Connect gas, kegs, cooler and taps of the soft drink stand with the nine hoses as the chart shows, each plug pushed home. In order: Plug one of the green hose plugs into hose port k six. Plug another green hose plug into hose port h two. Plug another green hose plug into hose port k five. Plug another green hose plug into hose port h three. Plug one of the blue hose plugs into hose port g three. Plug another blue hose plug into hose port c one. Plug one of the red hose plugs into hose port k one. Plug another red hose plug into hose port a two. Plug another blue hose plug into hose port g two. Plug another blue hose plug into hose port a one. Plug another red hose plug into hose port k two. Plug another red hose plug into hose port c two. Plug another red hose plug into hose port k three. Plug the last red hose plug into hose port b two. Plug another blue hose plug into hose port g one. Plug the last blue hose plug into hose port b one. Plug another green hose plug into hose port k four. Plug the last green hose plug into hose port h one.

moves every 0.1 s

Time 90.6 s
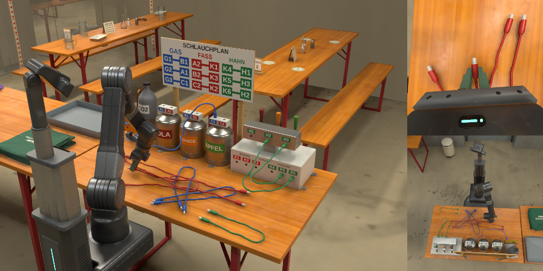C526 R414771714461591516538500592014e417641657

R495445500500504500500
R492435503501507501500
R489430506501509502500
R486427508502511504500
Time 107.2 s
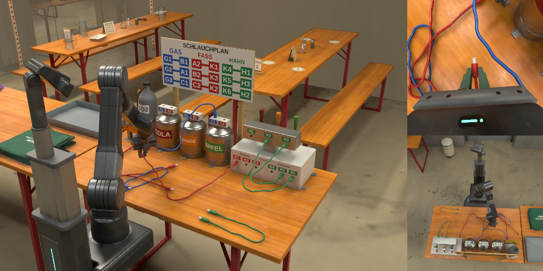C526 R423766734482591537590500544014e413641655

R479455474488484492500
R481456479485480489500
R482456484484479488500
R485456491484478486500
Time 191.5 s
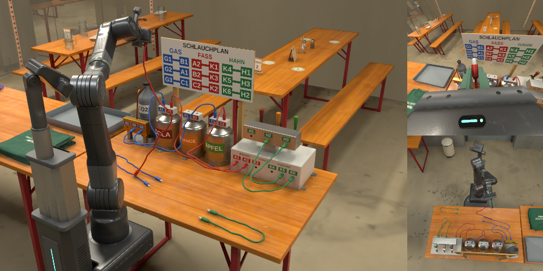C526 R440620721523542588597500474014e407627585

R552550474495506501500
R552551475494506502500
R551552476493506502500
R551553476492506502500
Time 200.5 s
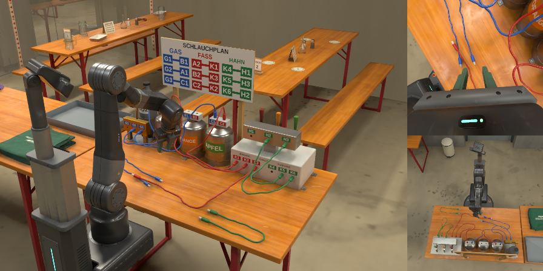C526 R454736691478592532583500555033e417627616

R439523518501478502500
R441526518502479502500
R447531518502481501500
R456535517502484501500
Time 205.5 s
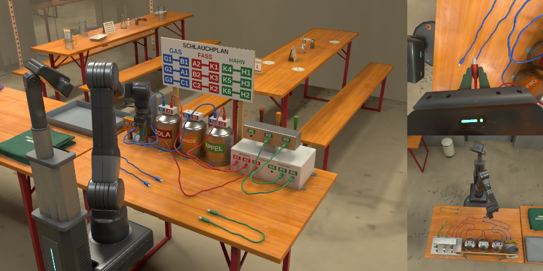C526 R430730707495600501519500598014e410629628

R531465531497484474500
R533469534499484473500
R535472536500484473500
R537475538502484473500
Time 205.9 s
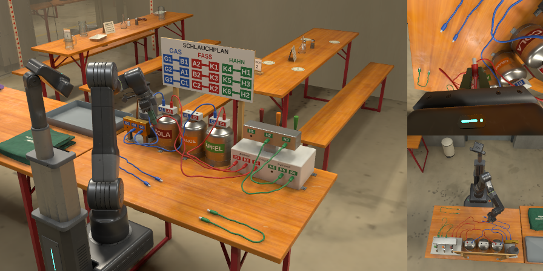C526 R446715723537593502493500600014e408631635

R539478539503484473500
R540481540505484474500
R541483541506484475500
R542485541507484476500
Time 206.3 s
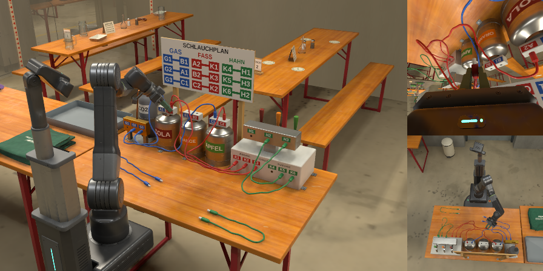C526 R463707741565573519471500596014e409634643

R543488541508485477500
R544492540509486479500
R544497539509487482500
R542504535507490486500
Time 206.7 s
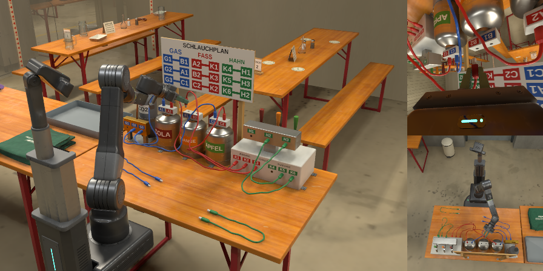C526 R481703757577549540454499589014e416638651

R538510529504493491500
R528515520502496495500
R517516510
R508511504
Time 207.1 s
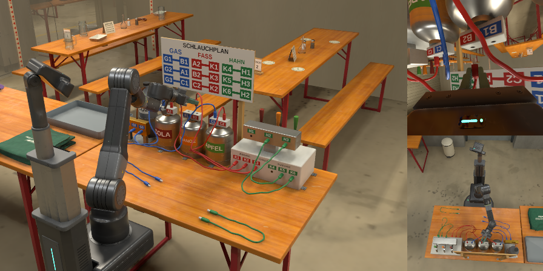C526 R491708765578543545450500587014e423644660

hold
hold
hold
R500505498
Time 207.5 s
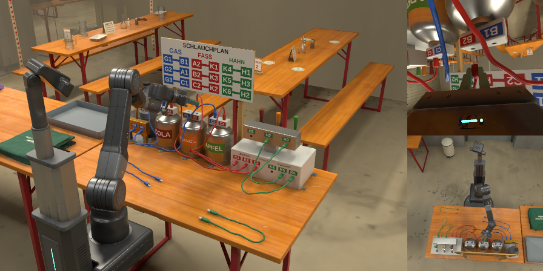C526 R492710765578543545450500587014e423645660

R500510497
R500511498
R500509499
R501509499499500501500
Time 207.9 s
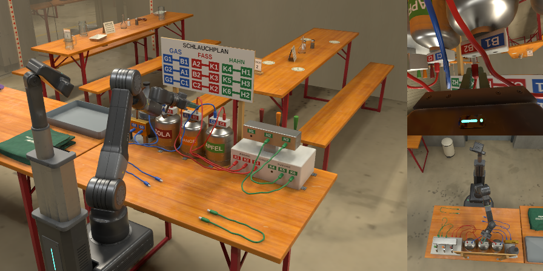C526 R492714765578543545450500587014e424646662

R501508499
R500506499500500501500
R500507499500500501500
R500507499
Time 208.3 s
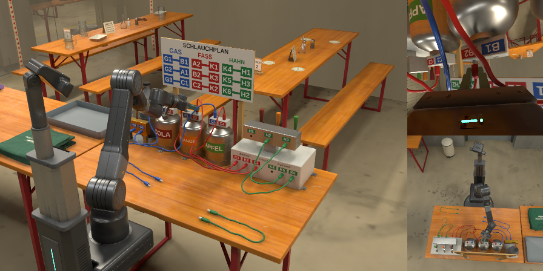C526 R492717765578544545450500587014e425647663

R500507499
hold
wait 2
R501506499499500501500
R501509499
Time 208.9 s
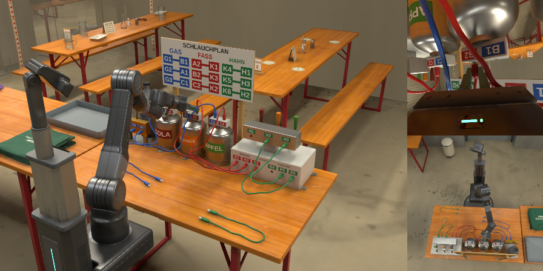C526 R492717765578544545450500587014e425647663

R501511499
R501514499498500502500
R501516499
R501514499
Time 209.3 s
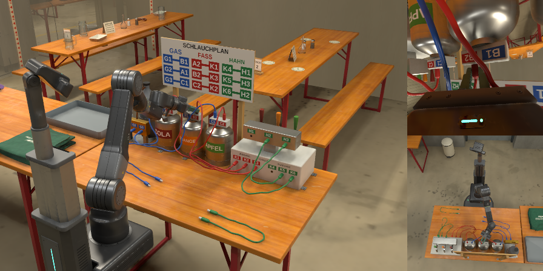C526 R492719765578543545450500587014e425648664

hold
hold
hold
R501509499498500502500
R501504499
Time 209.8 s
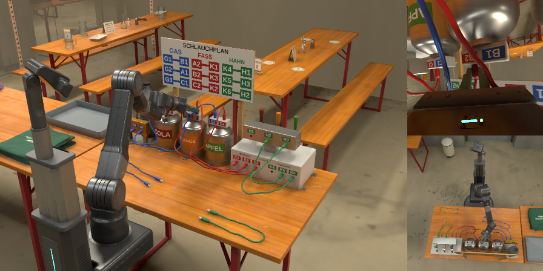C526 R492719765578543545450500587014e425648664

R500500499499500501500
R500498499
R500497499500500500500
hold
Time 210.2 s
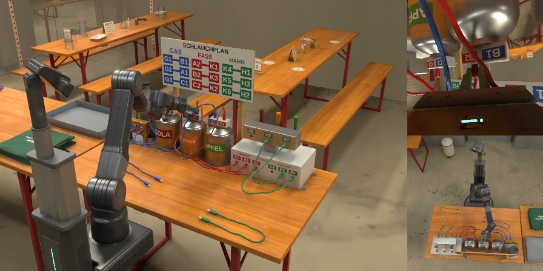C526 R492719765578544545450500587014e425647663

hold
R500500499500500501500
R501503499499500502500
R500506499499500501500
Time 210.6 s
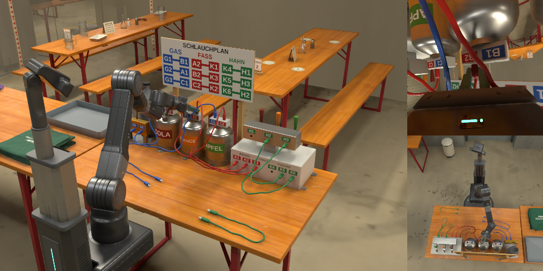C526 R492719765578545545450500587014e425647663

R500509499500500499500
R500512498501500499500
R500514499500500500500
R501514499498500503500
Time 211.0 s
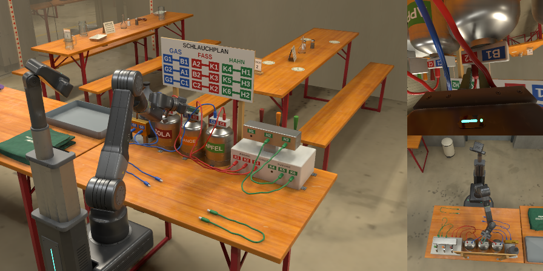C526 R492719765579540546450499587014e426648664

R501515499496500505500
R502515500495500507500
R502515500495500507500
hold
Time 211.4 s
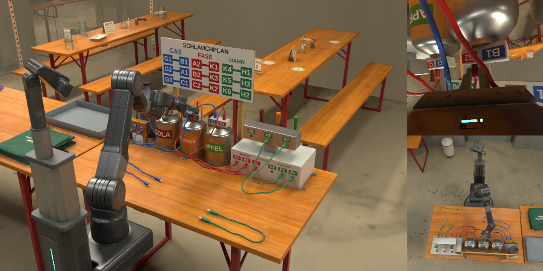C526 R492719765578545544450500587014e425648664

R501515499498500503500
R501514499498500502500
R501513499498500502500
R501513499498500502500
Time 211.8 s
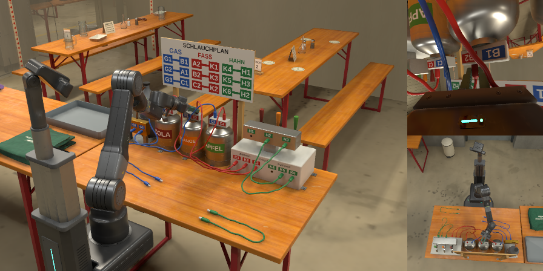C526 R492719765578543545450500587014e425648664

hold
hold
R501508499498500502500
R501503499499500501500
R500500499
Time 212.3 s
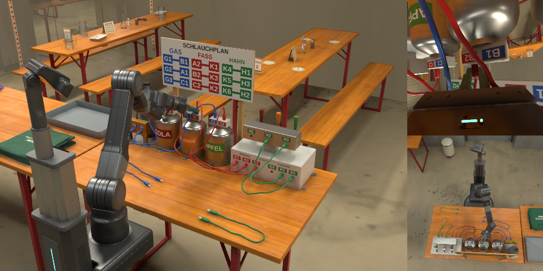C526 R492719765578543545450500587014e425647664

R500498499499500500500
hold
hold
R500497498501500500515
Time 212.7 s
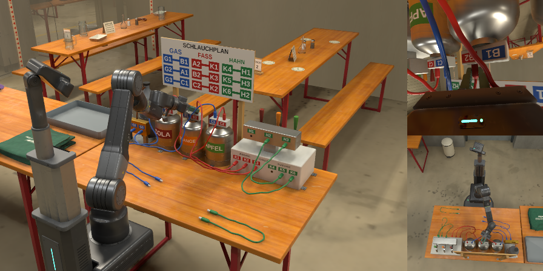C526 R492719765578544544450500587014e425647663

hold
hold
hold
R500500499
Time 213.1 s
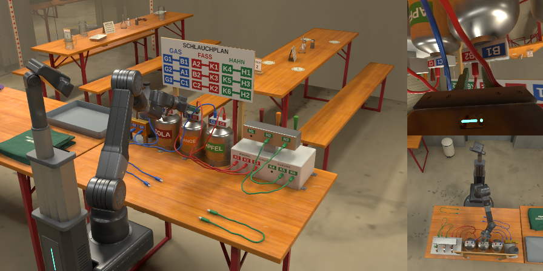C526 R492718765578543545450500587029e425647663

hold
hold
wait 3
R489494492500500500504
R478487485
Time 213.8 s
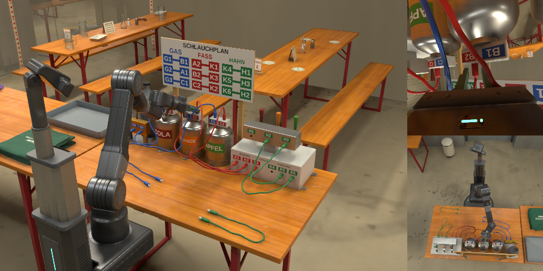C526 R492718765578543545450500587029e424646662

R466480476
R460479468
R459481459502502502500
R464486454505505505500
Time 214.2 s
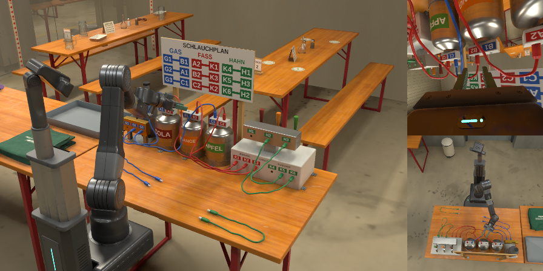C526 R476710754578543545450499587033e415637649

R472491458512511510500
R479494466518516516500
R483496471521520518500
R484497472522521518500
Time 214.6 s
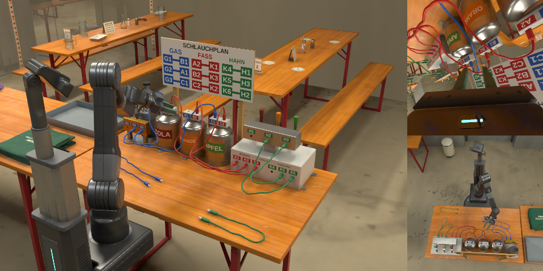C526 R465707738578548541468474591033e410631636

R485498473522522518500
R487498474521522517500
R487499476521522516500
R487500477520523516500
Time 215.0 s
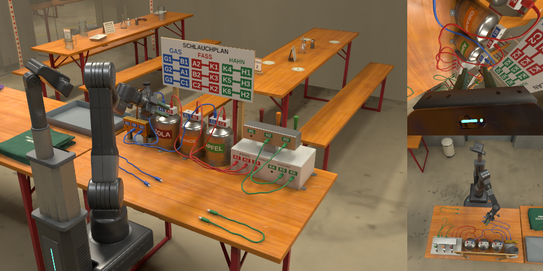C526 R458706725576556532512439578033e408629628

R488500477520524515500
R489502477520524515500
R489503478519524514500
R489504478519525513500
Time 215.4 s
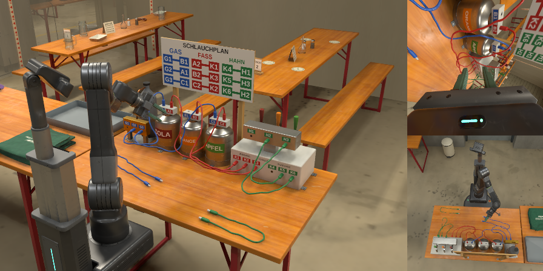C526 R453707717574563525546427551033e406628622

R489506479518525512500
R491507479518525512500
R492510480518526511500
R493512481517527511500
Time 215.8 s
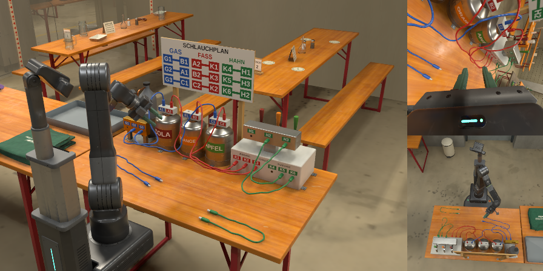C526 R448710707569571515571430503033e406627618

R494515484516527510500
R496517486516527509500
R497519487516528508500
R498520488515528508500
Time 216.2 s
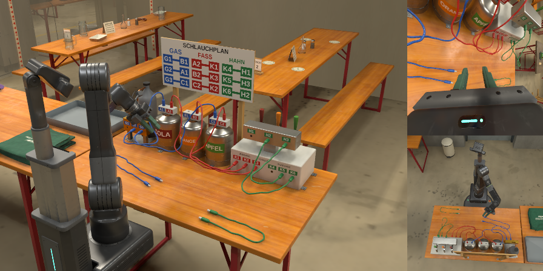C526 R446717701564577507572445457033e406627618

R498521490515529508500
R499522492514529507500
R500523493513530506500
R500523494513530505500
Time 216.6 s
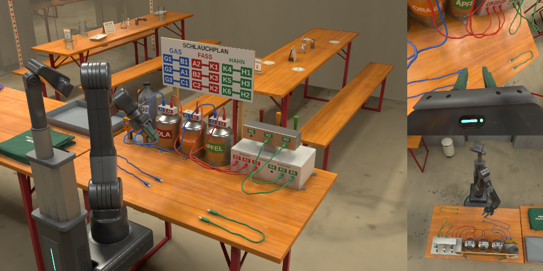C526 R445725698557582498553461425033e406628624

R500524495513530504500
R500525496512531504500
R501526498511531504500
R502526499511532503500
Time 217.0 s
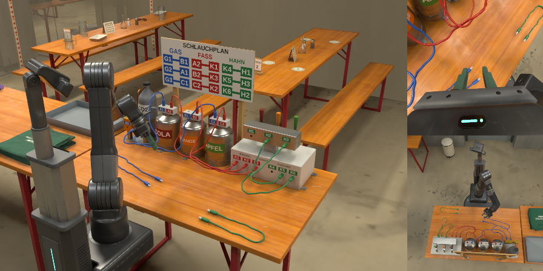C526 R445736696550586489515480403033e407630632

R502527499510532501500
R502528500509532501500
R502530501508531501500
R502530501507529500500
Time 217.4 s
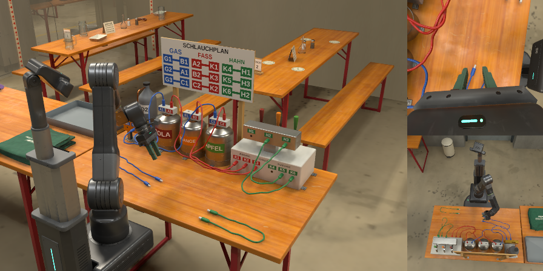C526 R446748697540589480468493405033e408634644

R502527500505522499500
R502523500503516499500
R501513499502508500500
R501504499
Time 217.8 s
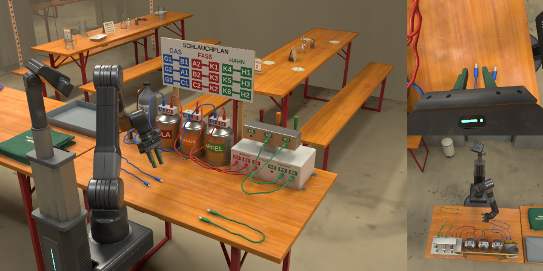C526 R447760697534590474441499419033e410639653

hold
R500499499500500500500
hold
R499501500
R498507500500501500500
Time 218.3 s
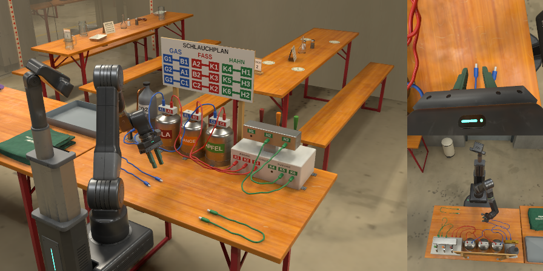C526 R447760697534590474441500419033e410639653

R497515501500503500500
R497522502501506500500
R496525502501508500500
R497525501500506500500
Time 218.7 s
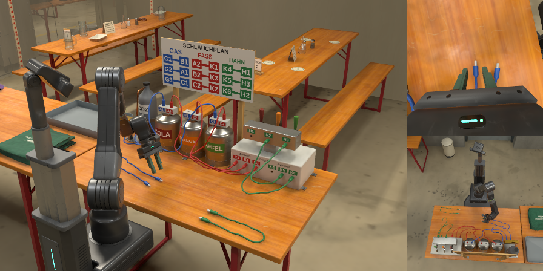C526 R446768698532591472435500424033e410643660

R499523500500503500500
R500518499
R500513499
R500508499
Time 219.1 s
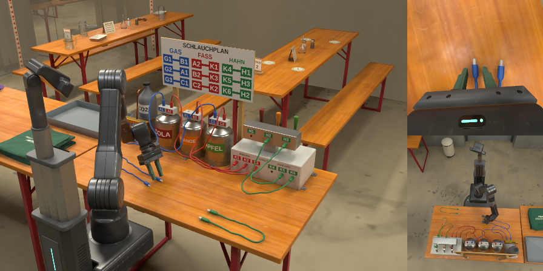C526 R445776698531590471432500426033e410648666

R500505499
hold
R500500499
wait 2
R500499499500500500466
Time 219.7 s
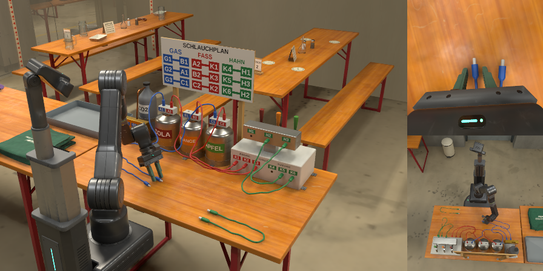C526 R445778698531590471433500426033e410649667

hold
hold
hold
hold
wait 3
